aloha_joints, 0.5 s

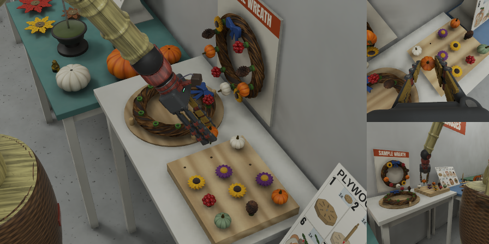R joints -20 10 46 95 96 -22 120, 635 108 103, 52 -21 -83, -37 -93 1, 41. Torso joints 262. Base. Camera 399 -929 1151, 12 71 -69, 98 -19 -3
[-0.346, 0.168, 0.798, 1.662, 1.675, -0.389, 2.088, 0.31, 0.262, 0.000, 0.000, 0.000]

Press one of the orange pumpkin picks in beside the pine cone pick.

[-0.479, 0.054, 0.822, 1.743, 1.590, -0.314, 2.037, 0.24, 0.262, 0.000, 0.000, 0.000]
